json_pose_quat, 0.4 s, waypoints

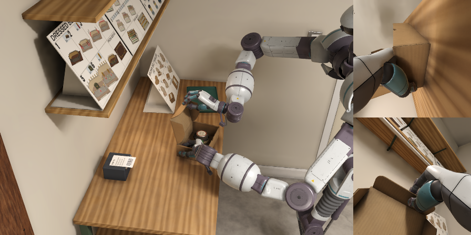R 741 -167 1086, 84 -30 -45, 42 -15 89, 0, tips 21 50 152, 31 67 154, 5 67 155. L 754 -34 879, 77 -36 -52, 40 92 -4, 3, tips 20 -42 153, 29 -65 154, 6 -65 155. Base. Camera 699 1495 2149, 5 -82 -57, -100 -5 0
{"right": {"position": [0.741, -0.167, 1.086], "rotation": [0.430, 0.695, 0.491, 0.302], "gripper": 0.000, "thumb": [0.021, 0.050, 0.152], "index": [0.031, 0.067, 0.154], "middle": [0.005, 0.067, 0.155]}, "left": {"position": [0.754, -0.034, 0.879], "rotation": [0.475, 0.168, 0.856, -0.117], "gripper": 0.003, "thumb": [0.020, -0.042, 0.153], "index": [0.029, -0.065, 0.154], "middle": [0.006, -0.065, 0.155]}, "base": [0.000, 0.000, 0.000]}

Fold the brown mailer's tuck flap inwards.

{"right": {"position": [0.763, -0.173, 1.051], "rotation": [0.485, 0.657, 0.469, 0.337], "thumb": [0.023, 0.071, 0.144], "index": [0.029, 0.051, 0.147], "middle": [0.006, 0.054, 0.148]}, "left": {"position": [0.754, -0.034, 0.874], "rotation": [0.484, 0.170, 0.850, -0.121], "gripper": 0.000, "thumb": [0.024, -0.071, 0.142], "index": [0.029, -0.049, 0.146], "middle": [0.007, -0.054, 0.150]}}
